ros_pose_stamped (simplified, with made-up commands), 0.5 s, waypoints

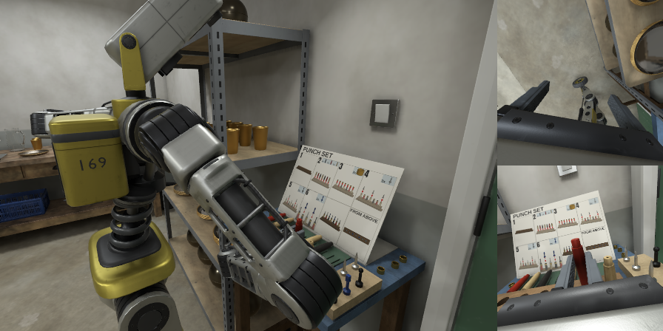R 382 -183 102, 100 -6 7, -6 -100 0, 20. L 120 471 144, 0 0 -100, 78 -63 0, 110. Base. Camera -79 -628 482, 54 80 -28, 83 -56 -2
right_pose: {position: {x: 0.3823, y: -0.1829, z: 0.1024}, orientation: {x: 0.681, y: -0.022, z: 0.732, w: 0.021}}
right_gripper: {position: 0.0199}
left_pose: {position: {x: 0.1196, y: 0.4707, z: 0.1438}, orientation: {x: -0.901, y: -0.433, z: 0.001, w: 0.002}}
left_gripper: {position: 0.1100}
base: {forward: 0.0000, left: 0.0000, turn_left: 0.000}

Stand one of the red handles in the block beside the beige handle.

right_pose: {position: {x: 0.3823, y: -0.1831, z: 0.0876}, orientation: {x: 0.682, y: -0.022, z: 0.731, w: 0.022}}
right_gripper: {position: 0.0000}
base: {forward: -0.0001, left: 0.0000, turn_left: 0.000}
